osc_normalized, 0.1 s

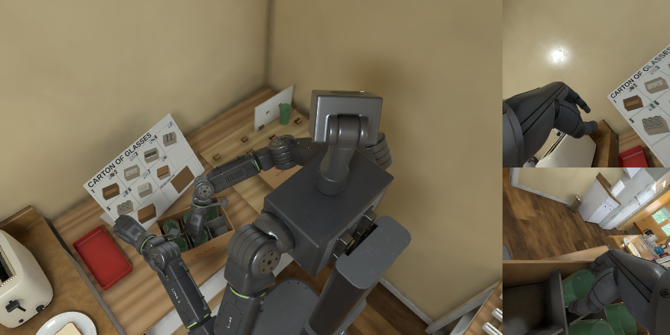R 379 188 958, 2 1 -100, -49 87 0, 38, tips 13 4 104, 12 71 106, 6 37 53, -9 35 48, -18 35 43. L 473 378 1157, 69 14 -71, -69 -15 -71, 9, tips 13 -24 104, 13 -55 105, 6 -37 62, -9 -34 56, -18 -33 50. Base. Camera -174 449 2173, 44 -40 -81, -67 -74 0

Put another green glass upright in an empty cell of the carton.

[0.000, 0.000, 0.000, 0.000, 0.000, 0.000, -0.01, 0.001, -0.007, 0.000, 0.000, 0.007, 0.000, 0.000, 0.000, 0.000, 0.000, 0.000, 0.000, 0.000, 0.000, 0.000, 0.000, 0.000, 0.000, 0.000, 0.000, 0.000, 0.78, 0.000, 0.000, 0.000, 0.000, 0.000, 0.000, 0.000, 0.000, 0.000, 0.000, 0.000, 0.000, 0.000, 0.000, 0.000, 0.000, 0.000, 0.000]
